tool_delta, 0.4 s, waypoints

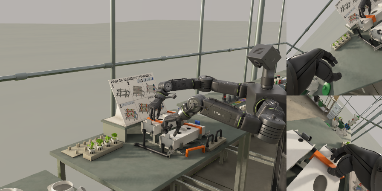R 84 562 1714, -1 100 -2, -66 -2 -75, 22, tips 12 22 104, 20 57 105, 5 57 105, -8 33 55, -18 33 49. L 133 489 1283, -12 99 7, 85 14 -51, 27, tips 13 -20 104, 20 -59 105, 6 -59 105, -8 -34 55, -18 -33 50. Base. Camera 1545, 0 24 97, 100 -2 0

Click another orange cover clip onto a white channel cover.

R500500507500500500499t500501500i500500500m500499500r500500500l500500499 L500500500500500500501t500500500i500499500m500499500r500500500l500500500 B500500500
